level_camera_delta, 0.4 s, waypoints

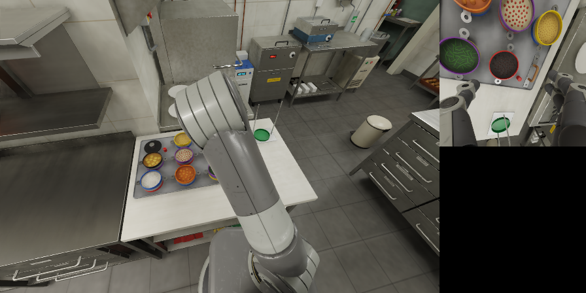R -30 650 631, -13 96 26, -43 -29 86, 137, tips 0 -81 176, 30 79 178, 0 79 178, -30 122 159. Base. Camera 1690, 0 77 64, 100 0 0

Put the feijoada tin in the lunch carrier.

R480527504498470486501t500500500i500501500m500501500r500503497 B500500500
